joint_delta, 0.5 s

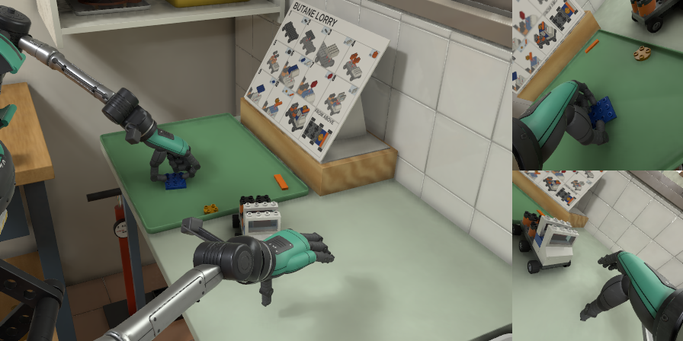R joints 65 55 -73 106 -127 28 -153, 567 -95 65, 26 29 -92, 77 52 38, 96, tips 15 -12 123, 21 106 124, 4 106 125, -13 107 122, -28 104 102. L joints 77 98 -97 135 37 -48 64, 387 335 7, 1 1 -100, -100 -8 -1, 21, tips 16 -20 106, 17 -69 107, 6 -43 74, -10 -40 66, -21 -39 60. Torso joints 265. Base. Camera 391 -802 674, 14 86 -49, 99 -16 1

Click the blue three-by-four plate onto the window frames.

R500500500500500500500500r500500500 L509504521510537489468495t500496499i500502499m500500495r500500495l500499495
